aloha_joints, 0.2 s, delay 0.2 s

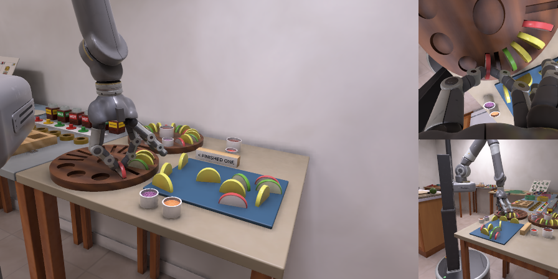R joints 25 31 -12 136 12 11 23, 356 -240 61, 2 -9 -100, 25 -96 9, 6, tips 0 -16 176, 30 114 166, 0 13 178, -30 114 166. Torso joints 871. Base. Camera -326 -196 333, 88 -38 -29, -38 -92 7
[0.439, 0.546, -0.209, 2.370, 0.206, 0.200, 0.399, 0.04, 0.000, -0.016, 0.176, 0.030, 0.114, 0.166, 0.000, 0.013, 0.178, -0.030, 0.114, 0.166, 0.871, 0.000, 0.000, 0.000]

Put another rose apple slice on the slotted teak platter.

[0.458, 0.571, -0.190, 2.365, 0.218, 0.176, 0.399, 0.00, 0.000, -0.013, 0.175, 0.030, 0.114, 0.165, 0.000, 0.009, 0.177, -0.030, 0.114, 0.165, 0.871, 0.000, 0.000, 0.000]
